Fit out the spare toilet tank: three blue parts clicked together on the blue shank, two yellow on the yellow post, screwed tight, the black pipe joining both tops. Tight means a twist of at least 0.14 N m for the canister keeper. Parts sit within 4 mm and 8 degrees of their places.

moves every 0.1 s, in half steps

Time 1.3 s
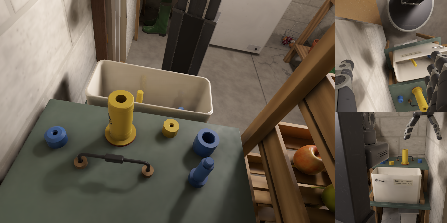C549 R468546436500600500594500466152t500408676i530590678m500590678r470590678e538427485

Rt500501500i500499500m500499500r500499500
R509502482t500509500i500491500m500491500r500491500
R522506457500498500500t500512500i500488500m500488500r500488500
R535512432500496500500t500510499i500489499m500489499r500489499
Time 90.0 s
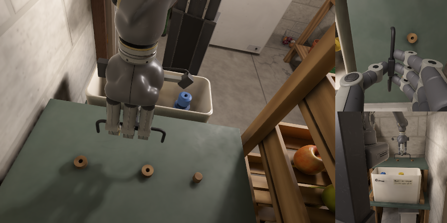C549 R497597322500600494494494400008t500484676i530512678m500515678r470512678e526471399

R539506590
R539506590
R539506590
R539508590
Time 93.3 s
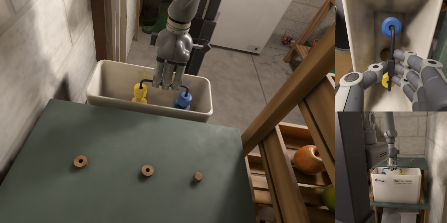C549 R517615377499600494494494400008t500483676i530512678m500515678r470512678e530453413

Rt500514495i500493498m500491497r500492497
Rt500505498i500498499m500497499r500497499
R503500501t500499500i500501500m500501500r500501500
Rt500498500i500502500m500502500r500502500
R502500499t500497500i500503500m500503500r500503500
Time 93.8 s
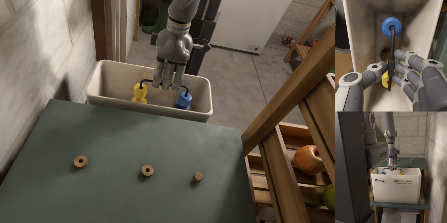C549 R518615377499600494494494400012t500481676i530514678m500517679r470513679e530453413

Rt500496500i500504500m500504500r500504500
Rt500494500i500507500m500505500r500508500
Rt500496499
hold
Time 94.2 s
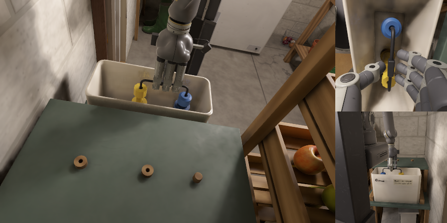C549 R518615377499600494495494400022t500477676i530520678m500522679r470520679e530453413

R500496500t500499500i500502500
R500482500
R501470502t500503500i500496500m500495499r500494499
R501470502t500505500m500494499
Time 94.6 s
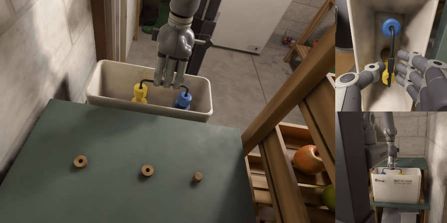C549 R518611377499600494495494400022t500476676i530521678m500521678r470521679e531450416

R498474501i500495500r500494499
R498486501502500499500t500504500i500495500m500495500r500495500
R496496501t500504500i500495500m500496500r500496500
R498502501t500504500i500495500m500496500r500496500
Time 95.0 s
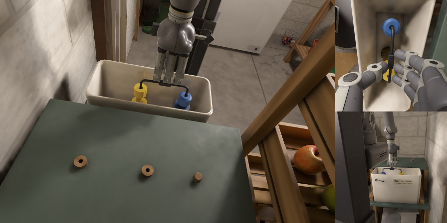C549 R517608378499600495495495400009t500482676i530514678m500514678r470513678e532448418

R500504500t500504500i500495500m500495500r500495500
R500506500t500504500i500495500r500495500
R500508500t500504500i500495500m500495500r500495500
R500508500t500504500i500496500m500496500
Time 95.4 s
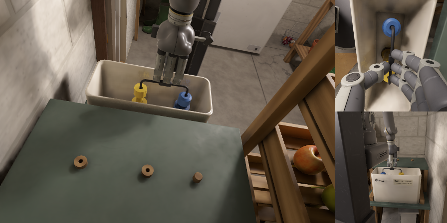C549 R517609378499600495495495400000t500486676i530508678m500509678r470508678e531449417

R500510500t500504500
R500512500t500501500i500499500m500499500
R501516502t500503498i500498499m500498499r500498499
R499520504t500503498m500499500
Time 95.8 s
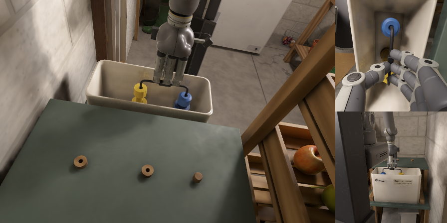C549 R517610377499600494495494400000t500487676i530507678m500507676r470506678e531450416

R500524506t500503499
R500528506t500505498i500498499m500498501r500498499
R500530506t500508497i500497499m500497501r500497499
R500532506
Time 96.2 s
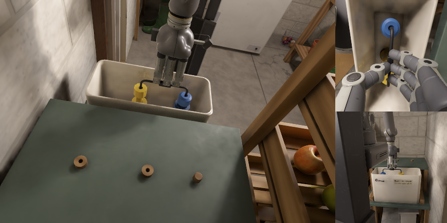C549 R518611377500600493495493400000t500488675i530504677m500507675r470504677e530451416

R499530509
R499530509t500507498
hold
hold
R500510506
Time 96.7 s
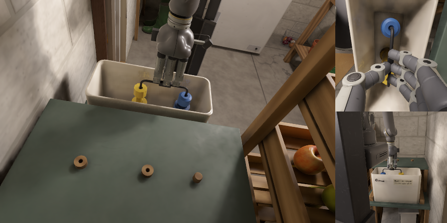C549 R518611377499600493495493400000t500489675i530503676m500508675r470503676e530451416

R502488506t500506498m500497502r500501500
R506458505t500497500i500509502m500505502r500509502
R512428505t500480501i500525502m500518501r500525502e535454552
R520416510t500470501i500535502m500530501r500527502e541450564
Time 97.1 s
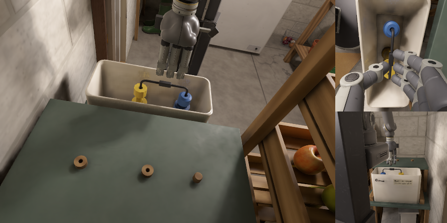C549 R519602378499600494495494400006t500485675i530512678m500514678r470512678e534445423

R526418510t500473500i500528500m500525500r500528500e538452572
R528424510t500483500m500516500e533460569
R530434514i500507499m500507499
R525452511r500504500
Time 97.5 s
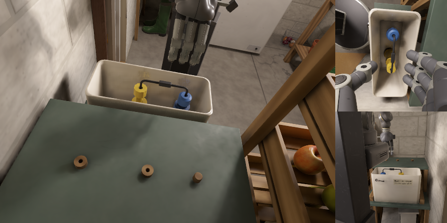C549 R526584381499600494495494400058t500458676i530540678m500540678r470539678e542435439

R516472505i500501500
R507488502
hold
R500500500
hold
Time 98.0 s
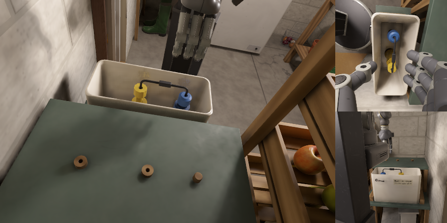C549 R527581382499600495495495400059t500458676i530541678m500541678r470540678e543433443

hold
hold
hold
hold
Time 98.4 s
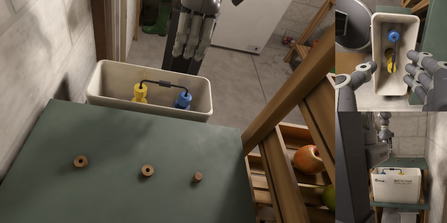C549 R527581382499600495495495400059t500458676i530541678m500541678r470540678e543433443

hold
hold
hold
hold
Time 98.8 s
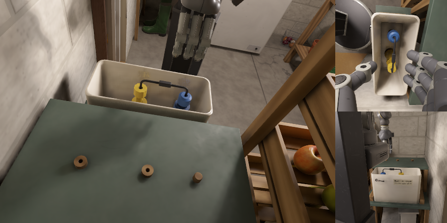C549 R527581382499600495495495400059t500458676i530541678m500541678r470540678e543433443

done
